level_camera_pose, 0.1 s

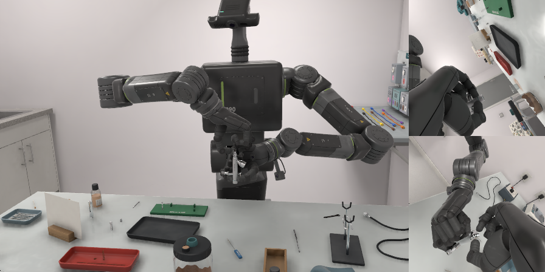R 69 285 930, 4 100 1, 98 -4 20, 7, tips 18 31 106, 18 63 108, 6 44 74, -10 40 66, -21 39 60. L 61 351 926, -37 22 -90, 92 0 -38, 0, tips 18 -35 106, 19 -55 108, 7 -45 62, -11 -43 55, -23 -42 51. Base. Camera 502, -1 24 97, 100 4 0
R517571483504600501598496520007t500500500i500500500m500500500r500500500l500500500 L515588481463522410592500462000t500500500i500500500m500500500r500500500l500500500 B500500500

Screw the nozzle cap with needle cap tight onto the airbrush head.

R518571483502600503578497563008m499500500l500500499 L516588481463522410592500462000t501480488i505520482m500500499l501500499
